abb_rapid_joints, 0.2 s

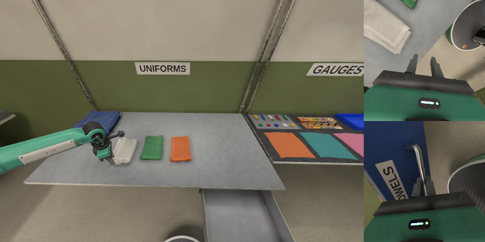R joints 13 54 -122 103 -55 -81 47, 127 -333 680, 72 -3 -70, -70 1 -72, 12. L joints 72 68 -87 112 -102 80 -20, 502 371 989, 0 1 -100, -91 -42 0, 34. Torso joints 761. Base. Head 0 40. Camera 140 -1 1562, 76 0 -64, 0 -100 0
T_ROB_R: MoveAbsJ [12.8,53.8,-121.7,103.2,-55.1,-81.4,47.3], vmax, fine, tool0;
T_ROB_R: g_MoveTo 11.8;
T_ROB_L: MoveAbsJ [71.9,68.2,-87.4,112.5,-102.1,79.8,-19.8], vmax, fine, tool0;
T_ROB_L: g_MoveTo 34.5;
Set_torso [761.2];
Set_base [0.0,0.0,0.0];
Set_head [0.0,39.9];

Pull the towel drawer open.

T_ROB_R: MoveAbsJ [11.7,53.7,-122.1,103.5,-55.7,-82.2,47.2], vmax, fine, tool0;
T_ROB_R: g_MoveTo 0.4;
T_ROB_L: MoveAbsJ [71.9,68.3,-87.4,112.5,-102.1,79.7,-19.8], vmax, fine, tool0;
